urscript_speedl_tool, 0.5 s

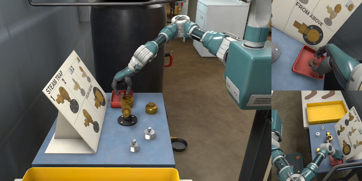R -70 565 1073, 1 100 0, -99 1 12, 33, tips 14 23 125, 24 71 126, 6 71 125, -10 40 64, -21 39 58. Base. Camera 619, 0 46 89, 100 1 0

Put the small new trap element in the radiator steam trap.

speedl(in_tool([0.120, -0.034, -0.116, 0.00, 0.00, -0.26]), a=5)
rq_move(170)
set_thumb([0.002, 0.002, 0.000])
set_index([0.000, 0.000, 0.000])
set_middle([0.000, 0.000, 0.000])
set_ring([0.000, 0.000, 0.004])
set_little([0.000, -0.002, 0.002])
set_base([0.000, 0.000, 0.000])
